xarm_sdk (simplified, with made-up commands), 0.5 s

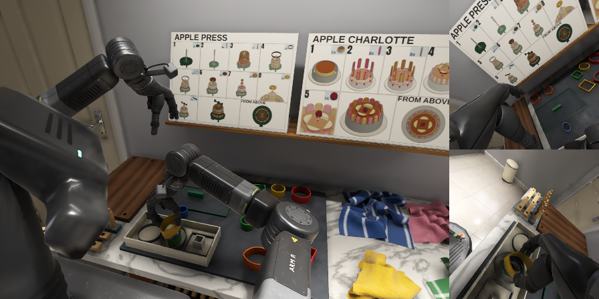R 433 112 947, 0 -20 -98, 0 98 -20, 44, tips 15 17 124, 24 76 126, 6 76 125, -10 42 56, -22 42 51. L 554 153 1205, 0 0 -100, -100 0 0, 96, tips 15 12 123, 23 -106 124, 6 -106 125, -10 -40 66, -21 -39 60. Base. Camera -76 -231 1505, 83 27 -48, 30 -95 -2
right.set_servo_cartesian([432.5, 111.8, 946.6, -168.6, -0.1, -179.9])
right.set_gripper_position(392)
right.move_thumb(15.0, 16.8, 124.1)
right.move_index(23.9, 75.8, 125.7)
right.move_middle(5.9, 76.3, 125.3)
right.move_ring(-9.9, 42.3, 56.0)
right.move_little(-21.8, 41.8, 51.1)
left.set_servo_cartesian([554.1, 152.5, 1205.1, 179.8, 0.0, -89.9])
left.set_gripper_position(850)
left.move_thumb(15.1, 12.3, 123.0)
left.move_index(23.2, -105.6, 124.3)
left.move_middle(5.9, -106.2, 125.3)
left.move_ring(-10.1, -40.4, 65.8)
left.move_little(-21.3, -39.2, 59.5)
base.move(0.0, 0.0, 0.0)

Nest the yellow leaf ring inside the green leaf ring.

right.set_servo_cartesian([432.8, 109.5, 946.4, -168.6, -0.1, -179.9])
right.set_gripper_position(261)
right.move_thumb(16.1, 34.6, 121.2)
right.move_index(22.8, 66.6, 124.4)
right.move_middle(5.9, 67.0, 123.1)
right.move_ring(-10.4, 41.7, 56.5)
right.move_little(-21.5, 41.9, 51.2)
left.set_servo_cartesian([554.2, 152.6, 1205.0, 179.8, 0.0, -89.9])
left.move_thumb(15.1, 12.0, 123.1)
left.move_index(23.1, -105.7, 124.2)
left.move_ring(-10.4, -40.6, 66.1)
left.move_little(-21.0, -39.3, 59.5)
base.move(-0.1, -0.1, 0.0)
